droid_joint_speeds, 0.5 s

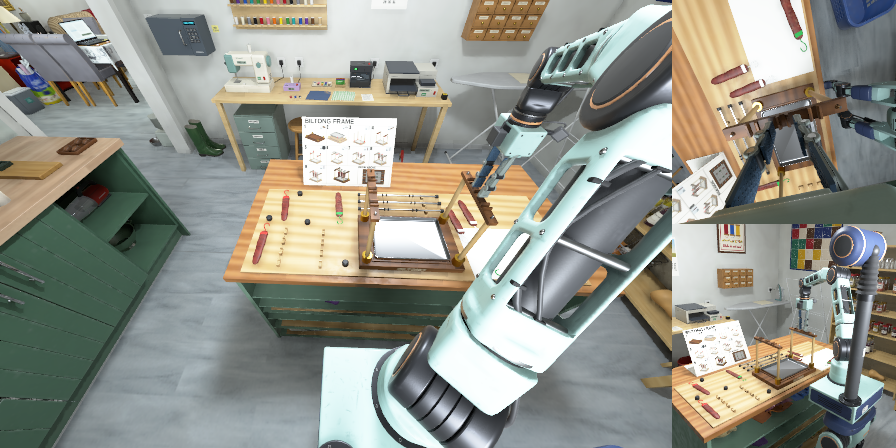R joints 40 30 17 79 -8 73 68, 505 -263 301, -1 1 -100, -100 1 1, 33. Torso joints 444. Base. Camera -3 137 717, 65 2 -76, 3 -100 0

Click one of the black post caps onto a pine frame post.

[-0.18, -0.23, 0.08, 0.21, 0.23, -0.05, 0.29, 0.76, 0.000, 0.000, 0.000, 0.000]
